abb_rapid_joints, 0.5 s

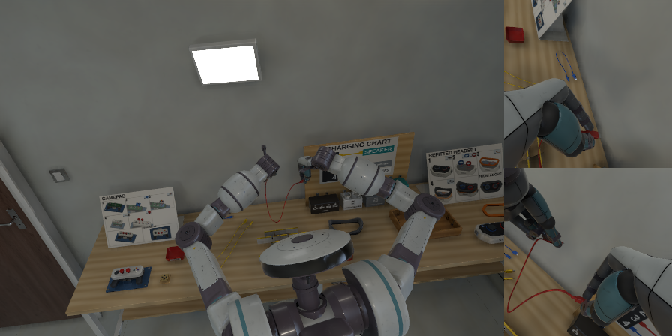R joints 108 57 -62 106 -121 76 -136, 811 -272 1155, 15 4 -99, 99 5 16, 0, tips 22 47 152, 25 69 154, 9 55 79. L joints 114 15 -72 85 52 -86 157, 906 -130 1160, 50 -66 -57, -36 -75 55, 0, tips 18 -45 153, 25 -71 156, 9 -56 79. Torso joints 432. Base. Camera -444 216 2186, 81 -15 -57, -26 -96 -12
T_ROB_R: MoveAbsJ [108.2,56.6,-62.3,106.3,-120.5,75.8,-135.8], vmax, fine, tool0;
T_ROB_R: g_MoveTo 0.0;
T_ROB_R: Set_thumb [21.5,46.6,152.5];
T_ROB_R: Set_index [25.0,69.1,154.5];
T_ROB_R: Set_middle [8.8,55.2,78.9];
T_ROB_L: MoveAbsJ [114.1,15.4,-72.0,84.6,51.6,-86.3,156.6], vmax, fine, tool0;
T_ROB_L: g_MoveTo 0.0;
T_ROB_L: Set_thumb [17.6,-44.8,153.4];
T_ROB_L: Set_index [25.3,-71.0,155.9];
T_ROB_L: Set_middle [8.8,-55.6,78.9];
Set_torso [431.9];
Set_base [0.0,0.0,0.0];

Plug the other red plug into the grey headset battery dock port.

T_ROB_R: MoveAbsJ [109.3,53.2,-61.6,105.8,-120.3,72.7,-138.6], vmax, fine, tool0;
T_ROB_R: Set_thumb [23.4,60.4,147.6];
T_ROB_R: Set_index [26.8,57.0,150.3];
T_ROB_R: Set_middle [8.8,55.3,78.9];
T_ROB_L: MoveAbsJ [117.2,19.9,-75.7,87.1,45.5,-93.8,162.6], vmax, fine, tool0;
T_ROB_L: Set_thumb [22.8,-62.9,147.7];
T_ROB_L: Set_index [27.5,-52.9,149.5];
Set_torso [430.6];
